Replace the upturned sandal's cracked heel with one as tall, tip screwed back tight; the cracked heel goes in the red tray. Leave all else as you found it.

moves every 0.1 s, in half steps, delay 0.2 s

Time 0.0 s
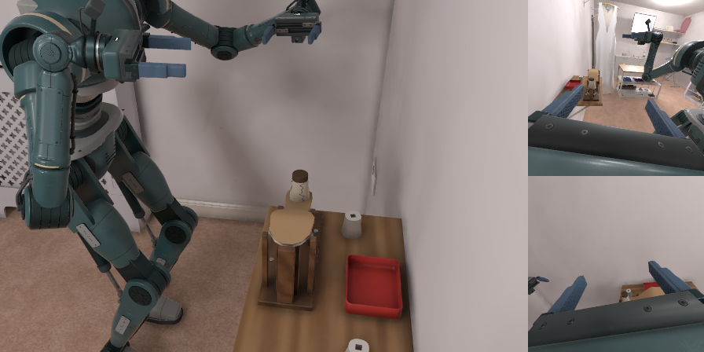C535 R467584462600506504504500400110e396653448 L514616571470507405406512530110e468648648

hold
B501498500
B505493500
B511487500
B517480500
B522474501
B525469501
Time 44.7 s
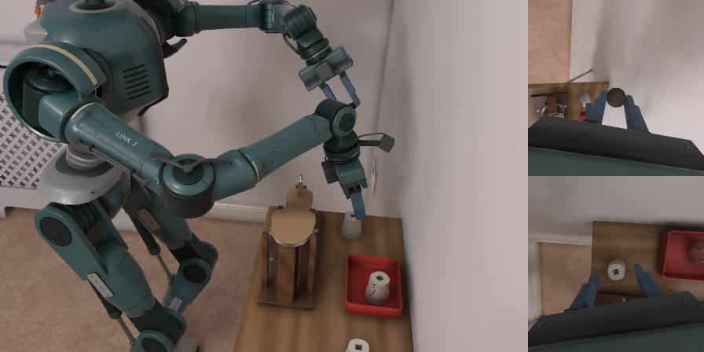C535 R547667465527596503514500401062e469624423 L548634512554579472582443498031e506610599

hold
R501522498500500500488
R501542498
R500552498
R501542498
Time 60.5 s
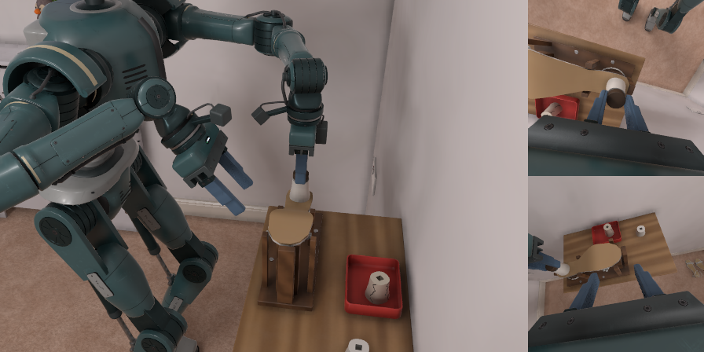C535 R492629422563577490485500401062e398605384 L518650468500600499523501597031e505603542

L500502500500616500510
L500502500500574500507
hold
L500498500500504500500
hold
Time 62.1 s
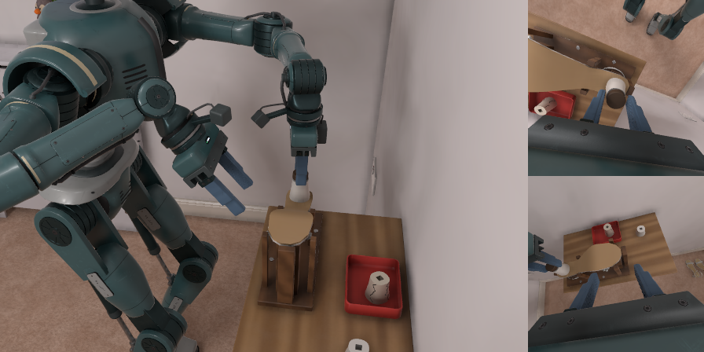C535 R492629422563577490485500401062e398605384 L518651468500600500490500599038e505604541

L500500500501376498500
L500500500501376498500
L500500500500376500500
L500498500500376500500e500510498
Re498498500 L500498500500378500500
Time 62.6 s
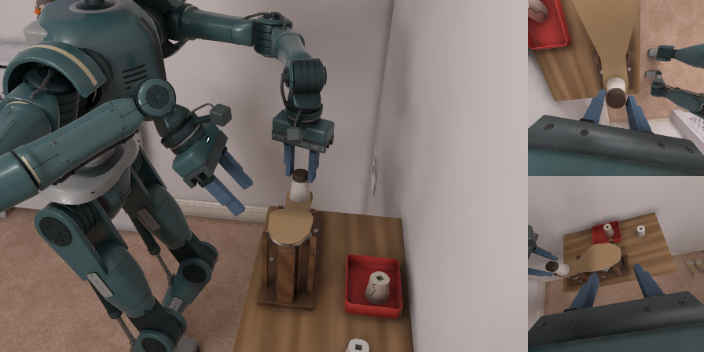C535 R492629422563577490485500401062e398605384 L518650468501600500407500537038e505604541

L500500500502376500500
L500500500501376498500
L498502500502378500500
L500500500500378500500
L500500500500376500500e500510500
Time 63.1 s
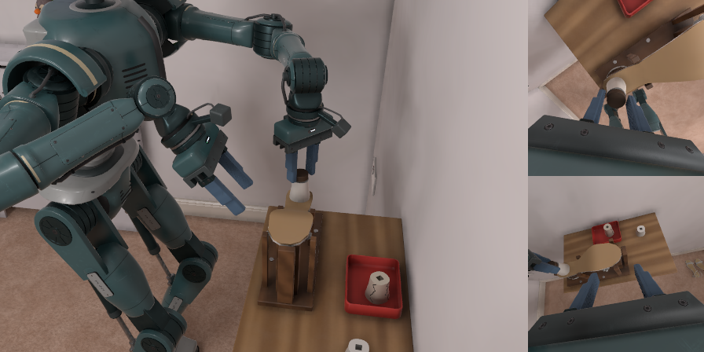C535 R492629422563577490485500401062e398605384 L518650468500600500419500441038e504605541

L500500500501376498500
L500498500502376500500
L500498500502376500500
L500500500502376500500
L500500500502386500477
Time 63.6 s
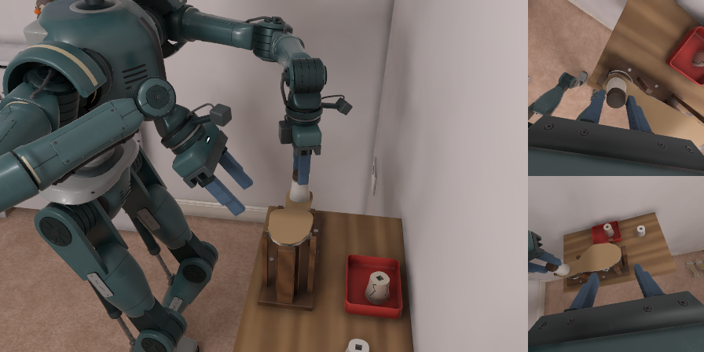C535 R492629422563577490485500401062e398605384 L518650468500600500526500403038e504606541

L500500500500426500500
L500500500500470500500
hold
hold
hold
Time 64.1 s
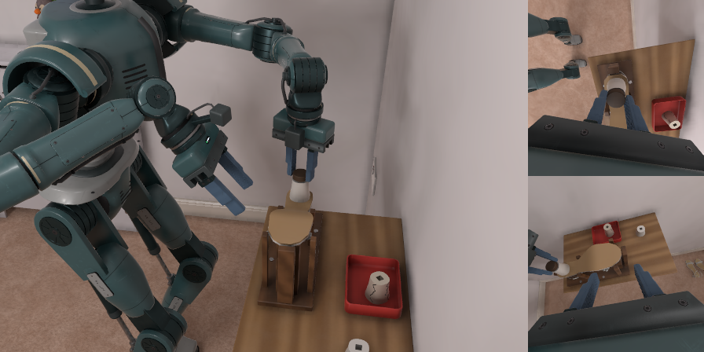C535 R492629422563577490485500401062e398605384 L518650468500600500586500449031e504607541

L500500500500550500500
L500500500500598498500
L500500500498622500500
L500502500498622500500
L500502500498624500500
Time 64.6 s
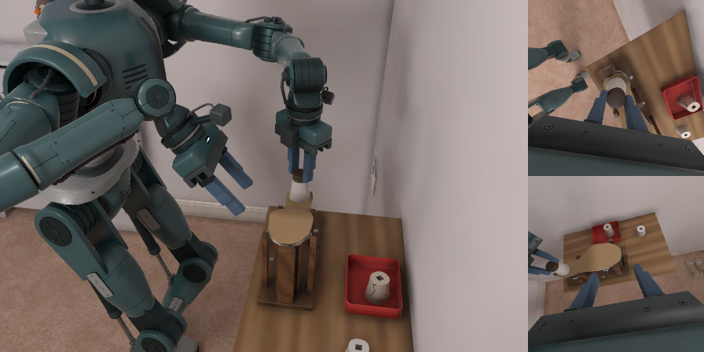C535 R492629422563577490485500401062e398605384 L518650468500600500556500417031e504606541

L500502500498624500500
L500502500499622502500e500504500
L500502500499624502500
L500502500499624502500
L500502500497624503500
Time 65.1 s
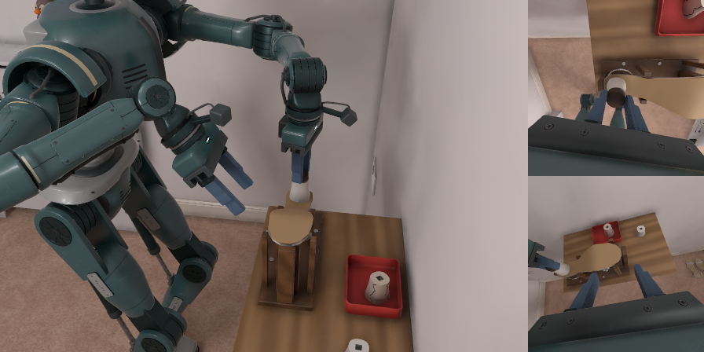C535 R492629422563577490485500401062e398605384 L518650468500600501452501412031e504605541

L500502500497624503500
L498502500499624502500
L498502500499624502500
L498502500500622502500
L498502500500624502500
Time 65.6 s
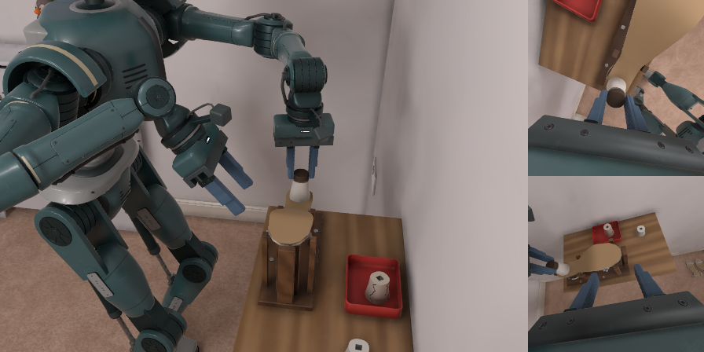C535 R492629422563577490485500401062e398605384 L518650468500600500400500493031e505604542

L498502500500624502500
L498502500500624502500
L498502500500624502500
L498502500500624502500
L498502500502626501500
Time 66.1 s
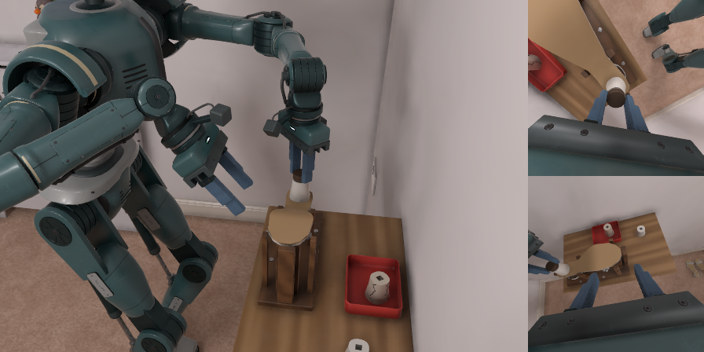C535 R492629422563577490485500401062e398605384 L518650468501600499457501590031e505603542

L500502500502626501500
L500502500500624502500
L500502500500624500500
L500502500500614500510
L500502500500574500507
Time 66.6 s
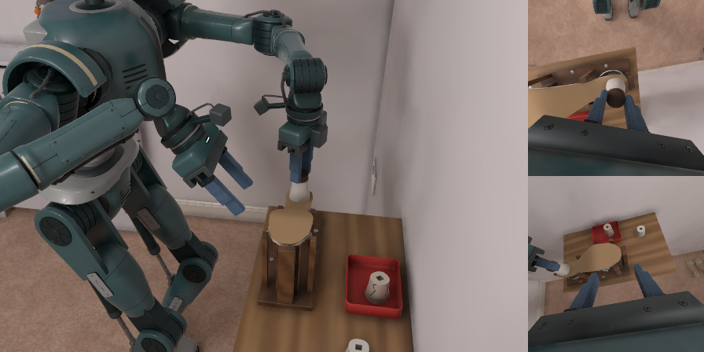C535 R492629422563577490485500401062e398605384 L518650468500600500562500578031e505603542

L500500500500530500500
L500500500500506500500
hold
hold
hold
L500500500500450500500
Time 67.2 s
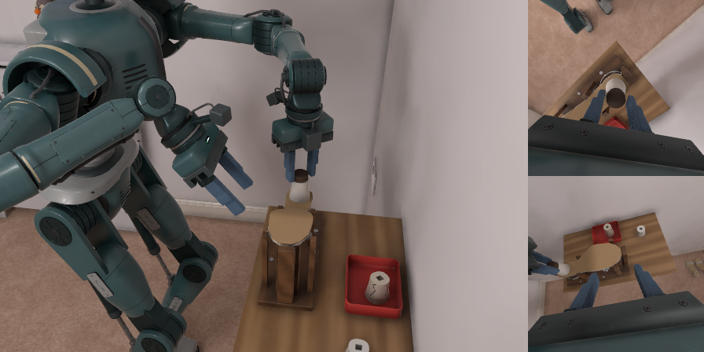C535 R492629422563577490485500401062e398605384 L518650468500600500590499544038e505602542

L500500500500402500500e500506502
L500500500500380500500
L500500500500376500500
L502498500500376498500
L500500500500376498500
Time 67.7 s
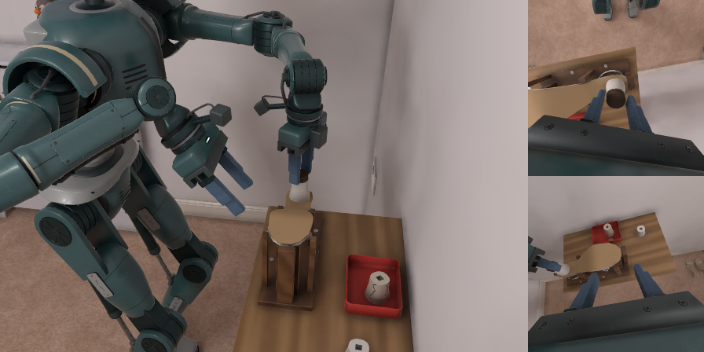C535 R492629422563577490485500401062e398605384 L518650468500600500544500590038e505603542

L500500500502376500500
L500500500502376500500e500508498
L500500500500378500500
L500500498500378498500
L500498500501376498500
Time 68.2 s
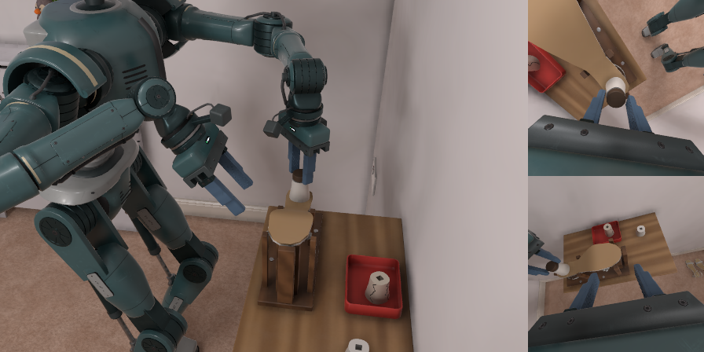C535 R492629422563577490485500401062e398605384 L518650468500600500440500580038e505604541

L500500500502376500500
L500500500500376500500
L500500500500378500500
L500500500502378500500
L500500500502376500500e498510499
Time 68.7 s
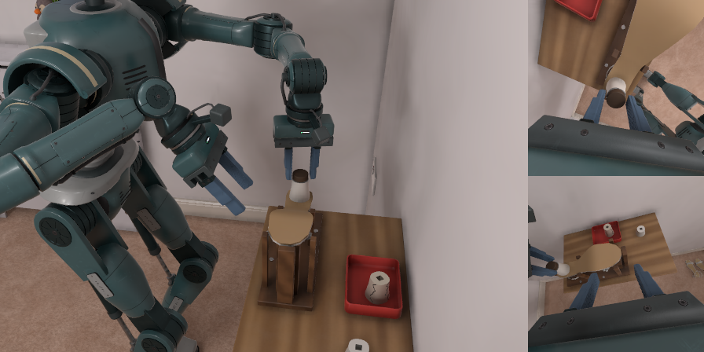C535 R492629422563577490485500401062e399605384 L518650468500600500402500482038e504604541

L500500500501378498500
L500500500501376498500
L500502500502376500500
L500500500500376500500
L500500500500376498500
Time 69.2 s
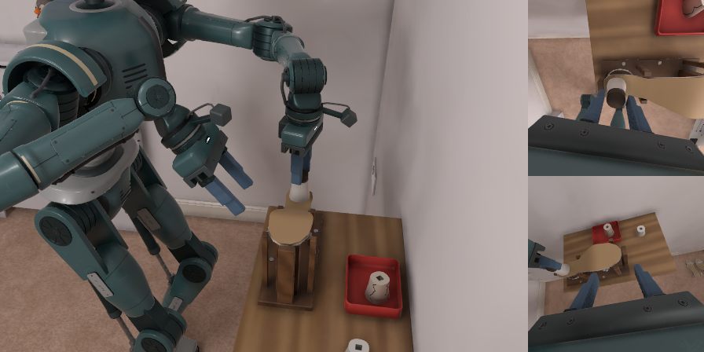C535 R492629422563577490485500401062e398605384 L518650468500600500471500404038e504606541

L500500500501378498500
L500500500502376500500
L500500500500384500477
L500500500500424500500
hold
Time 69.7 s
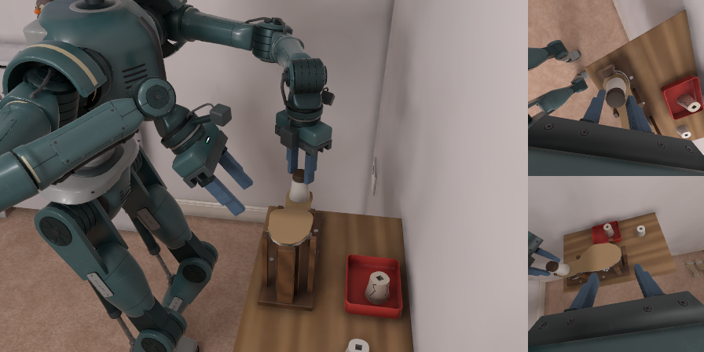C535 R492629422563577490485500401062e398605384 L518650468500600500572500431038e504607541

hold
hold
L500500500500500500500
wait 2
L500500500500548500500
L500500500500598500500
L500500500500622500500
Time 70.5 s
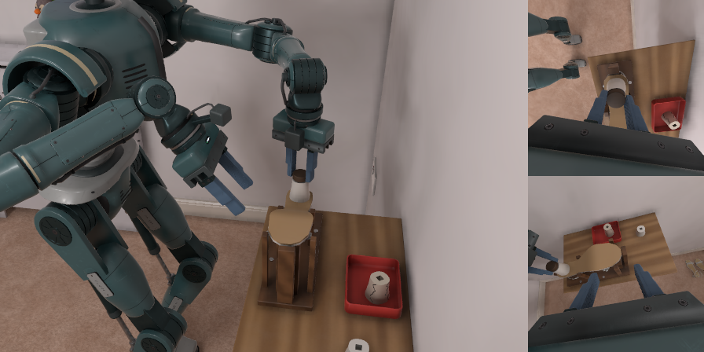C535 R492629422563577490485500401062e398605384 L518650468500600500586500449031e504607541

L500500500500624502500
L500500500500624502500e499502502
L500500500498624500500
L500500500498624500500
L500500500500622502500
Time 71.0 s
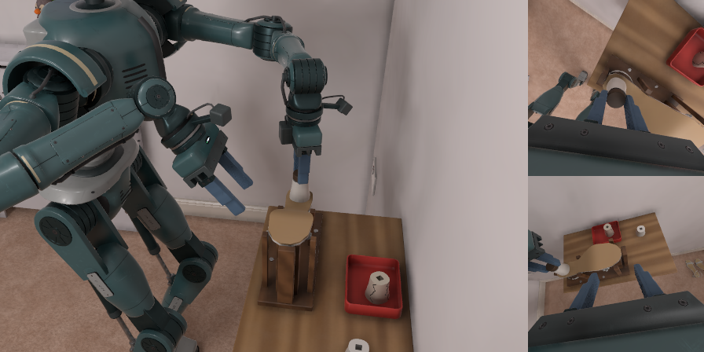C535 R492629422563577490485500401062e398605384 L518650468500600500505500400031e504606541

L500500500500622502500
L500500500498622500500
L500500500498624500500
L500500500499624502500
L500500500499624502500
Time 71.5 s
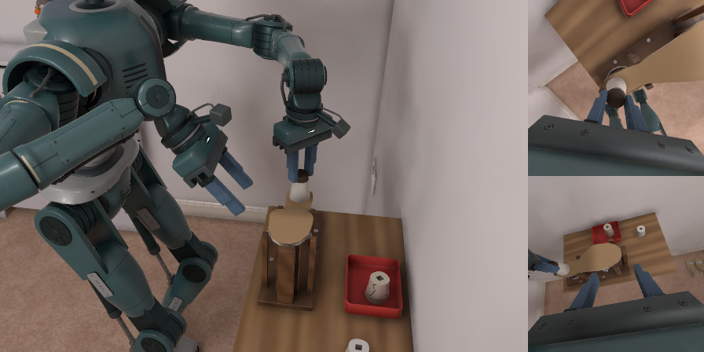C535 R492629422563577490485500401062e398605384 L518650468501600500413501451031e504605541

L498502500499622502500
L498502500498624500500
L498502500500624500500
L498502500500624502500
L500502500500624502500
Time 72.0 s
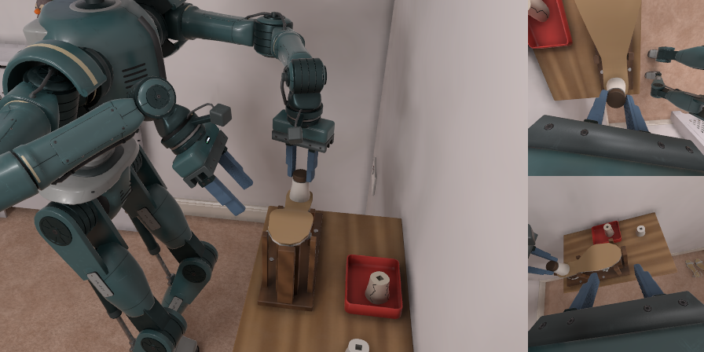C535 R492629422563577490485500401062e398604384 L518650468500600499411501545031e505604542

L500502500500624502500
L500502500500624502500
L500502500500624502500
L500502500500624502500
L500502500500624500500
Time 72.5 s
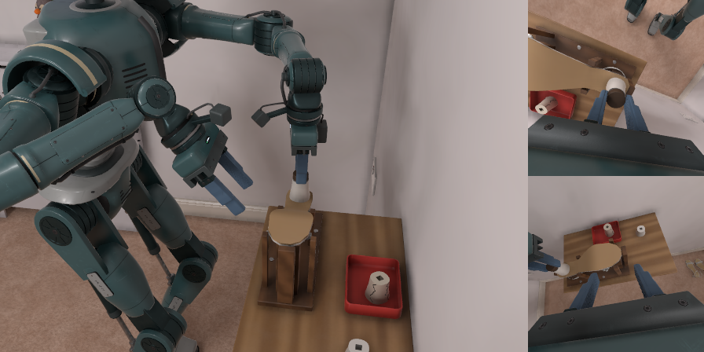C535 R492629422563577490485500401062e398604384 L518650468500600499512501599031e505603542

L500502500500616500510
L500502500500576500507
L500500500500530500500
hold
hold
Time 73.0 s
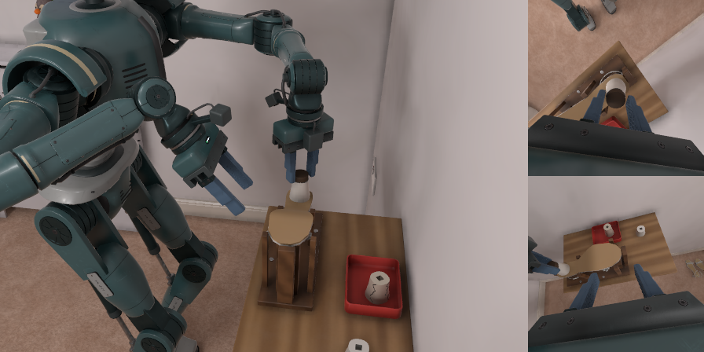C535 R492629422563577490485500401062e398605384 L518651468500600500589500546038e505602542

L500500500
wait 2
L500500500502452500500e499508496
L500500500502404500500
L500500500502380500500
L500498500501378498500
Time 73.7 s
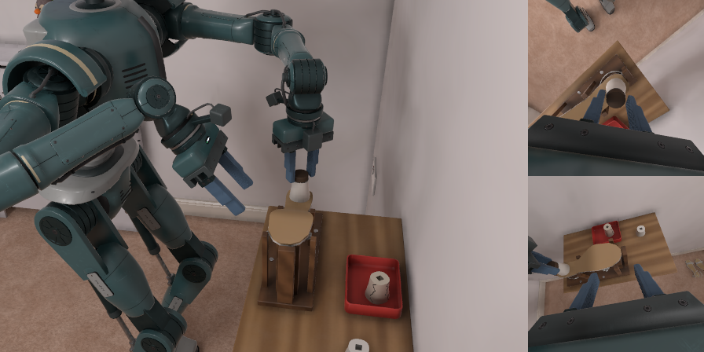C535 R492629422563577490485500401062e398605384 L518651468500600500584500554038e505603542

L500500500502380500500
L500500500500380500500
L500500500500378500500
L500500500501378498500
L500500500501378498500
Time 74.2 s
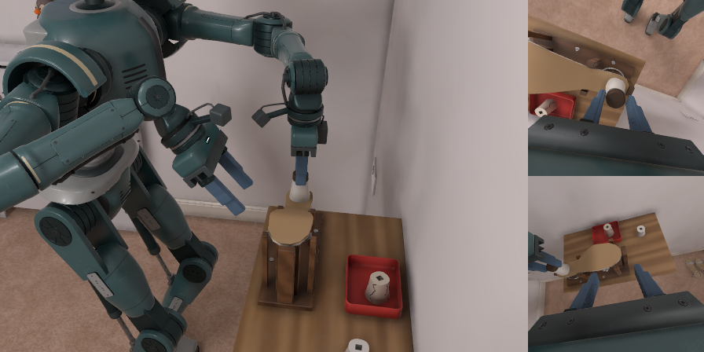C535 R492629422563577490485500401062e398605384 L518651468499600500492500600038e504604541

L500500498501378498500
L500500500500380500500
L500500500500380500500e500508500
L500500500500378500500
L500500500502378500500
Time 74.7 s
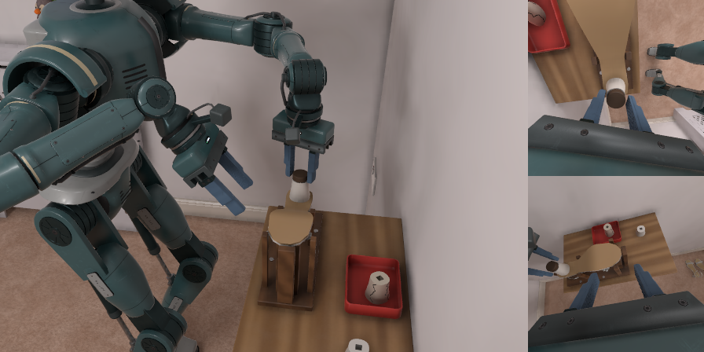C535 R492629422563577490485500401062e398605384 L518651468500600500408500540038e505604541

L500500500502378500500
L500500500501378498500
L500502500501378498500
L500500500502378500500
L500500500500378500500e499512496
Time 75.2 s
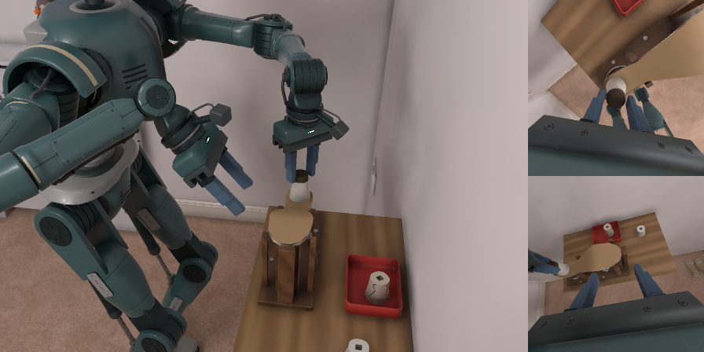C535 R492629422563577490485500401062e398605384 L518651468500600500421500438038e504605541

L500500500500378498500
L500502500501378498500
L500500500502380500500
L500500500500378500500
L500500502500378500500
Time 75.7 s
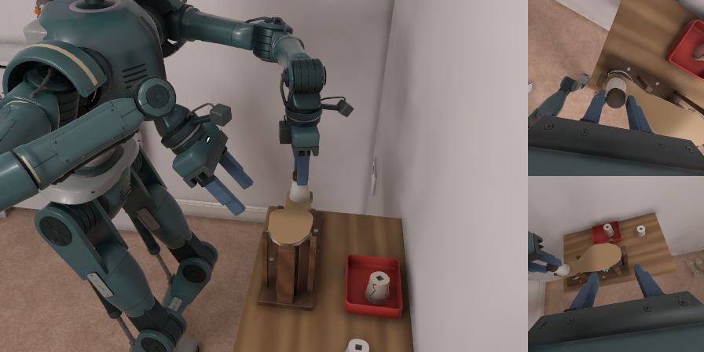C535 R492629422563577490485500401062e398605384 L518651468501600500518500402038e504607541

L500500502502378500500
L500500500502388500477
L500500498500428500500
L500500500500470500500
hold
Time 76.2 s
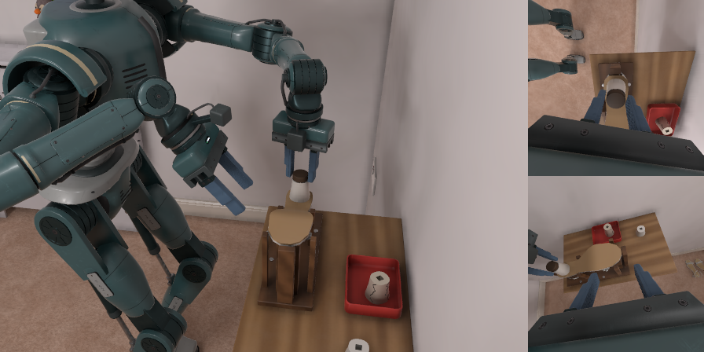C535 R492629422563577490485500401062e398605384 L518651468500600501595500468032e504608541

hold
hold
L500500500500550500500
L500500498498598500500
L500500498498622500500
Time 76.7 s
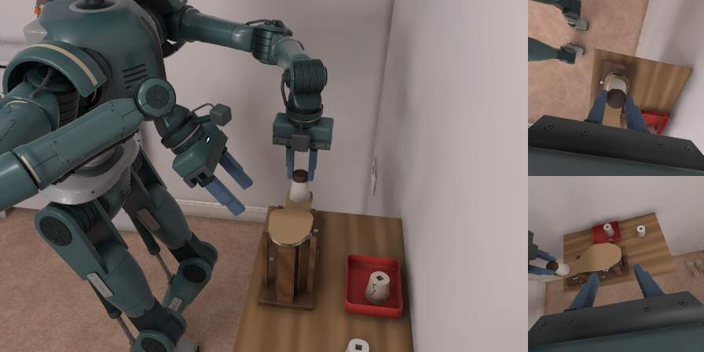C535 R492629422563577490485500401062e398605384 L518651468500600500598500479031e504608541

L500500498498624500500
L500500500499624502500
L500500500499624502500
L500500500499622502500
L498500500498624500500
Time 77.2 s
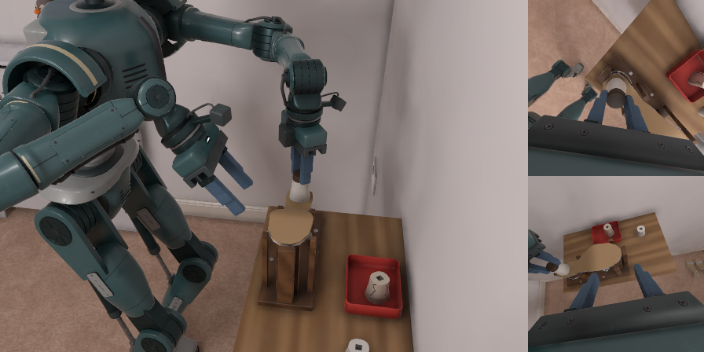C535 R492629422563577490485500401062e398605384 L518651468500600500527500404031e504606541

L498500500498624500500
L500500500499626502500
L500500500499624502500
L500500500499624502500e500502500
L500500500499624502500
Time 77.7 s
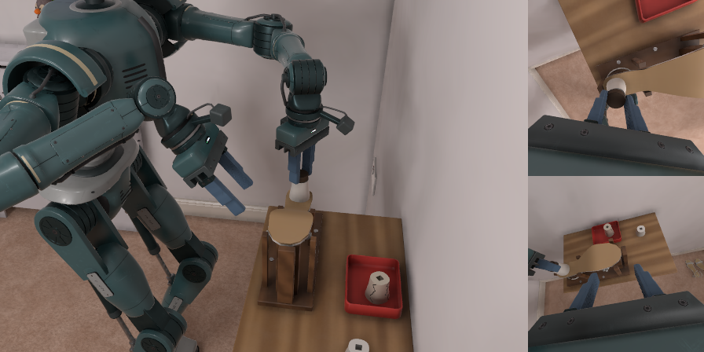C535 R492629422563577490485500401062e398605384 L518651468500600501426500432031e504605541

L500500500499626502500
L500502500498624500500
L500502500498622500500
L500502500500624502500
L500502500500618502500
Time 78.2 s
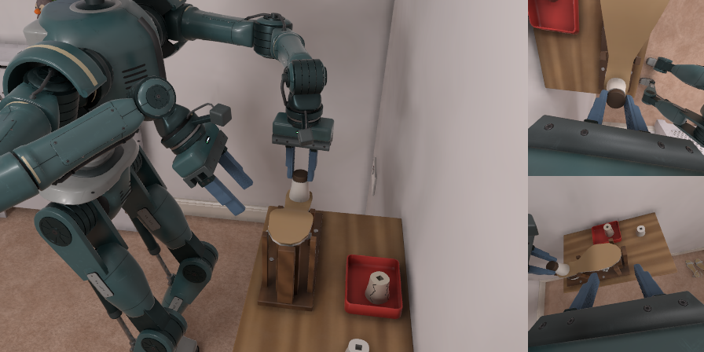C535 R492629422563577490485500401062e398605384 L518651468500600500407500536031e504604541

L500502500500598502500
L500502500500578500500
L500502500500566500500
L500502500500562500500
L500502500502560501500
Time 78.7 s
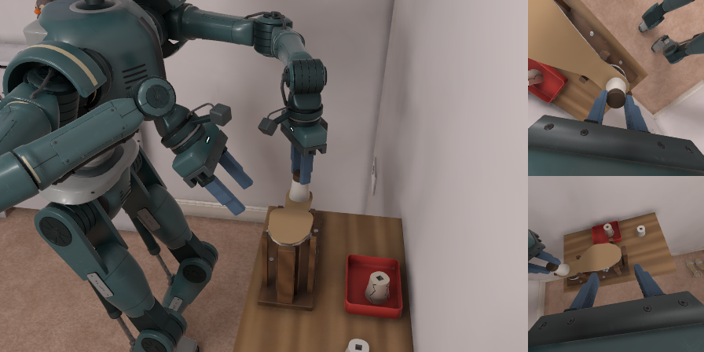C535 R492629422563577490485500401062e398605384 L518651468500600499468501595031e505603542

L500502500502560501500
L500502500502562500500
L498502500500558500500
L498500500500540500500
hold
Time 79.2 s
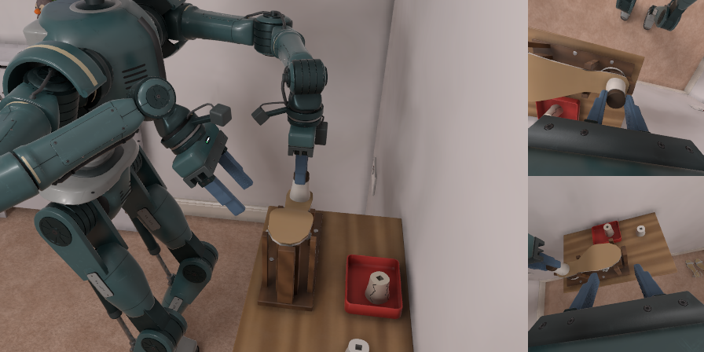C535 R492629422563577490485500401062e398605384 L519651468500600500515500599031e505603542

hold
hold
L496502499500500502500
L494502499500496502515
L491502498500494502500
hold
